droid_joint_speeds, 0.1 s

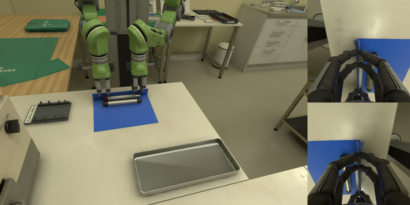R joints -5 -44 81 76 120 148 -56, 386 -169 44, 0 0 -100, -100 -2 0, 0, tips 18 -7 147, 18 9 147, -18 7 147, -18 -9 147. L joints -35 -27 78 61 122 145 -22, 383 -18 43, 0 0 -100, 100 1 0, 0, tips 18 6 148, 18 -10 148, -18 -8 148, -18 8 148. Torso joints 710. Base. Camera 1051 -143 516, -74 23 -63, 24 97 7

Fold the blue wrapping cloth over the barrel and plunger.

[0.02, 0.55, -0.07, -0.48, 0.00, -0.01, -0.02, 1.00, 0.000, 0.000, 0.000, 0.000, 0.000, 0.000, 0.000, 0.000, 0.000, 0.000, 0.000, 0.000, 0.17, 0.50, -0.19, -0.34, 0.06, -0.08, -0.11, 1.00, 0.000, 0.000, 0.000, 0.000, 0.000, 0.000, 0.000, 0.000, 0.000, 0.000, 0.000, 0.000, 0.000, 0.000, 0.000, 0.00]
